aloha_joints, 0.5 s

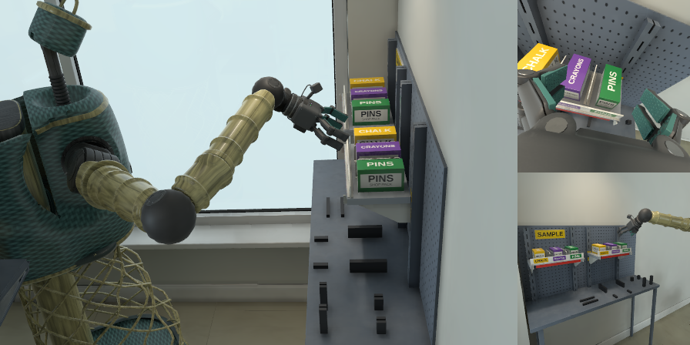R joints 147 78 53 122 54 81 71, 706 -535 1215, 73 -43 -53, -50 -87 0, 112. Torso joints 592. Base. Camera -29 -1779 1898, 32 82 -48, 91 -40 -9
[2.563, 1.360, 0.917, 2.127, 0.943, 1.409, 1.247, 1.00, 0.592, 0.000, 0.000, 0.000]

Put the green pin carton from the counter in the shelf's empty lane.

[2.591, 1.348, 0.935, 2.174, 0.978, 1.467, 1.273, 1.00, 0.592, 0.000, 0.000, 0.000]
